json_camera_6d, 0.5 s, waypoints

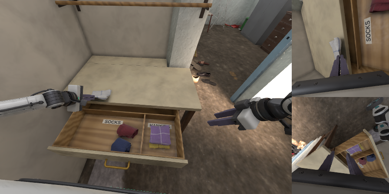R 314 102 499, -27 34 90, -77 49 -41, 50. L -339 2 689, 10 -3 99, -7 100 3, 3. Base. Head 6 49. Camera 1355, 0 -66 -75
{"right": {"position": [0.314, 0.102, 0.499], "rotation": [0.579, 0.805, -0.125, -0.768, 0.488, -0.414], "gripper": 0.050}, "left": {"position": [-0.339, 0.002, 0.689], "rotation": [0.993, 0.071, -0.096, -0.068, 0.997, 0.035], "gripper": 0.003}, "base": [0.000, 0.000, 0.000], "head": [0.099, 0.850]}

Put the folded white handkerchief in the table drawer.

{"right": {"position": [0.314, 0.102, 0.499], "rotation": [0.579, 0.805, -0.125, -0.768, 0.488, -0.415], "gripper": 0.050}, "left": {"position": [-0.307, -0.050, 0.608], "rotation": [0.994, 0.056, -0.097, -0.085, 0.944, -0.320], "gripper": 0.001}, "base": [0.000, 0.000, 0.000], "head": [0.099, 0.849]}
